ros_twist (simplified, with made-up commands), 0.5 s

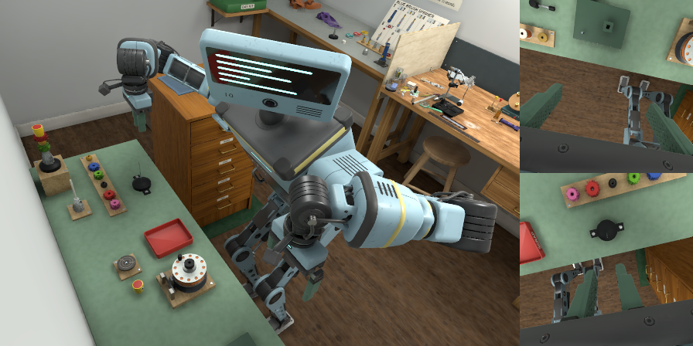R 402 -298 256, 0 0 -100, 0 -100 0, 26. L 347 378 296, 0 0 -100, 0 -100 0, 110. Base. Camera 705 660 944, -49 -57 -66, -82 57 11

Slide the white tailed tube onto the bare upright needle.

right_twist: {linear: {x: 0.158, y: 0.011, z: -0.053}, angular: {x: 0.00, y: 0.00, z: 0.00}}
right_gripper: {position: 0.026}
left_twist: {linear: {x: 0.000, y: 0.000, z: 0.000}, angular: {x: 0.00, y: 0.00, z: 0.00}}
left_gripper: {position: 0.110}
cmd_vel: {linear: {x: 0.000, y: 0.000}, angular: {z: 0.000}}
